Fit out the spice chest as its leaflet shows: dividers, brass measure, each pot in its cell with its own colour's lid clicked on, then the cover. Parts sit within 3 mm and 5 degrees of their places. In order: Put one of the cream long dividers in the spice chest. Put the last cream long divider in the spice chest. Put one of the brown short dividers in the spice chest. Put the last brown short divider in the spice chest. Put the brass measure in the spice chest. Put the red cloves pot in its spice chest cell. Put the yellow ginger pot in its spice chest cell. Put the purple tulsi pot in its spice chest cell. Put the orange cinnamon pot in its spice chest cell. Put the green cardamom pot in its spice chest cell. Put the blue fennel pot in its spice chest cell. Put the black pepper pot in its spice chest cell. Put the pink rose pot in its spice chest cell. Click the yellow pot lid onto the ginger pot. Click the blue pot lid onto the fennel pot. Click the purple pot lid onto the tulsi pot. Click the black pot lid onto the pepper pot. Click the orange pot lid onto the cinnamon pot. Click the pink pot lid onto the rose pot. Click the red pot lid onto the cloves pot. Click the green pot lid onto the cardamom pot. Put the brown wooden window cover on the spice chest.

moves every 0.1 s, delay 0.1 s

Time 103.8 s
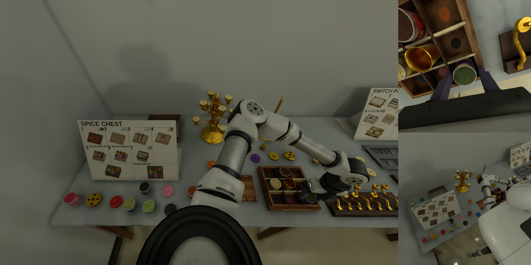C548 R616659304500600499599500489055e535575331 E500548

R483461505
R467467508
R454480511500500500500
R446492513
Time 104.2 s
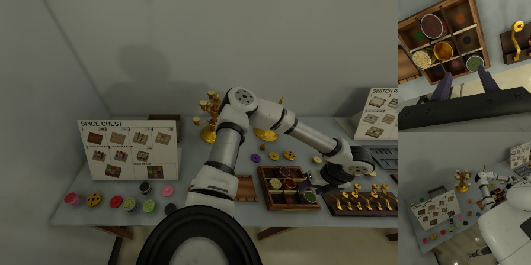C548 R606646306500600500599500489055e527566333 E500548

R444497513
R443499513
R443500513
R443500513
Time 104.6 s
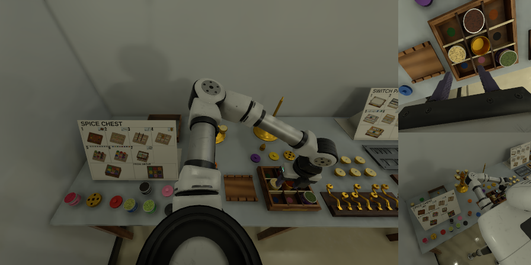C548 R584645311500600500599500489055e504562336 E500548

R443500513
R443500513499500500500
R444500513
R444500513500500500500
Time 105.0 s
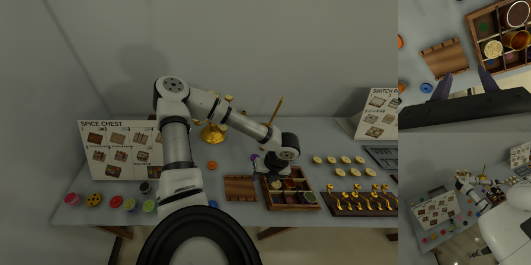C548 R561645316500600500599500489055e480558334 E500548

R444499513
R444500513
R444500514
R443500514
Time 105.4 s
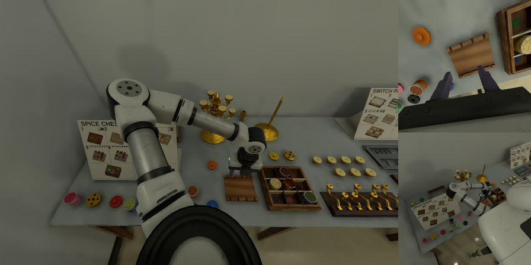C548 R538645322500600500599500488055e457555324 E500548

R443500514
R444500513500500500500
R444500513
R446500513
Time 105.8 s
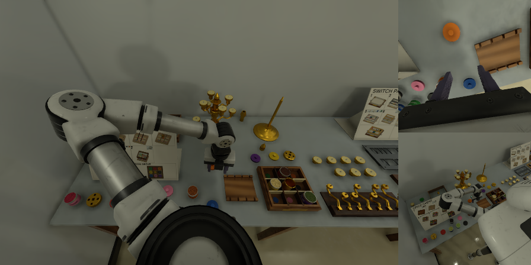C548 R515645327500600500599499488055e437552308 E500548

R449501513
R460501510
R472500507
R486500504
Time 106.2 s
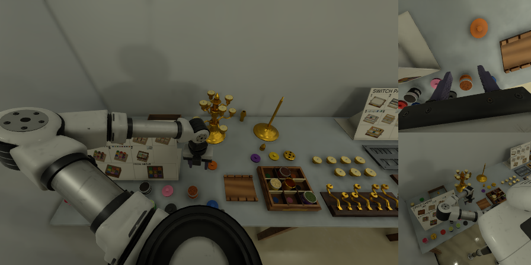C548 R497645331500600500599500488055e425551292 E500548

hold
R500500500
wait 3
B499499501
B492494507
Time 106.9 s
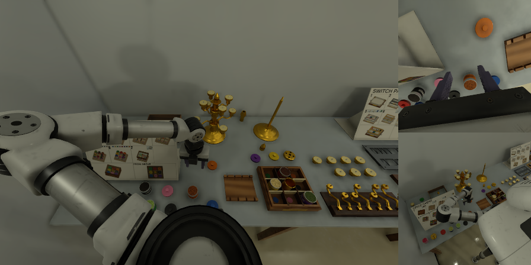C548 R494645332500600500599500488055e424551289 E500548

B480486517
B466477528
B459471535
B459471535
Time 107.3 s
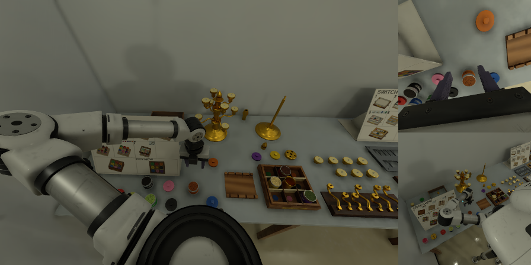C548 R494646331500600499599500488055e424551289 E500548

B467476529
B480486517
hold
hold
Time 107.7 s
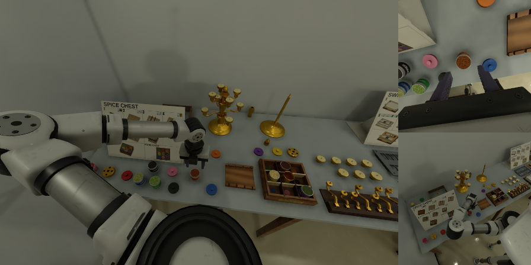C548 R494645332500600500599500488055e424551290 E500548

hold
hold
hold
hold
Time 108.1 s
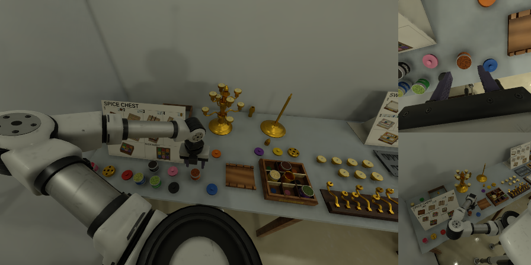C548 R494645332500600500599500488055e424551289 E500548

hold
R500503500500497500500
R500506499500493500500
R500507499500487500500
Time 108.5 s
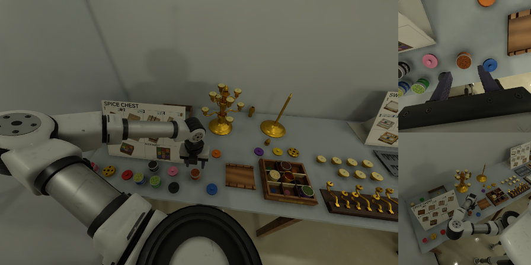C548 R494646332500600500599500490055e424551289 E500548

R500505500500483500500
R500504500500481500500
R500503500500481500500
R500503500500481500500
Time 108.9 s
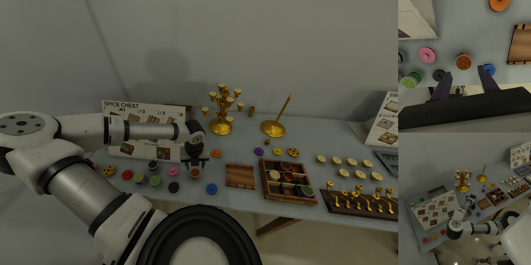C548 R494648332500600500599500511055e424552290 E500548

R500503500500481500500
R500504499500480500500
R500504499499480500500
R500503500499481500500
